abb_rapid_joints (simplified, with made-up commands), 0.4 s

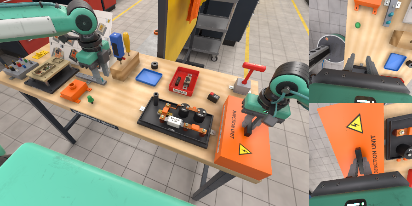R joints 79 49 -80 119 -96 95 73, 498 -199 89, 0 0 -100, 7 100 0, 16. L joints 123 68 -119 119 102 -86 -47, 482 354 170, 0 0 -100, 100 -7 0, 34. Torso joints 659. Base. Camera 128 25 545, 60 21 -77, 32 -95 0
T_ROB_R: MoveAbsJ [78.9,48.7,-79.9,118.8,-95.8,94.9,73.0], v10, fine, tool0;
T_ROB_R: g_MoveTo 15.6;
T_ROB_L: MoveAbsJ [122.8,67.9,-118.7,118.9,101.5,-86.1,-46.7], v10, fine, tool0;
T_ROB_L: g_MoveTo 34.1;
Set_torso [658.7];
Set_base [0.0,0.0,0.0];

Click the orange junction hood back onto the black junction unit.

T_ROB_R: MoveAbsJ [81.7,48.2,-77.9,118.8,-92.3,97.7,73.1], v80, fine, tool0;
T_ROB_R: g_MoveTo 0.4;
T_ROB_L: MoveAbsJ [122.8,68.0,-118.8,119.0,101.5,-86.1,-46.7], v10, fine, tool0;
Set_base [0.0,0.1,0.0];
